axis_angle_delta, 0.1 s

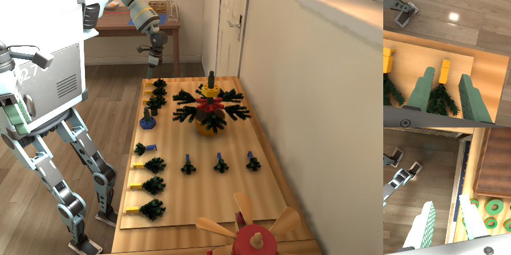R 383 -269 387, 0 1 -100, 79 -62 0, 34. L 82 546 79, -28 -17 -94, -52 86 0, 34. Base. Camera 890 -481 700, -37 70 -61, 88 47 0

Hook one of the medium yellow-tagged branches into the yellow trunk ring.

right position: 0.0 0.0 0.0
left position: 0.0 0.0 -0.8; rotation: 0.00 0.00 1.00 0.5
base: 0.0 0.0 0.0
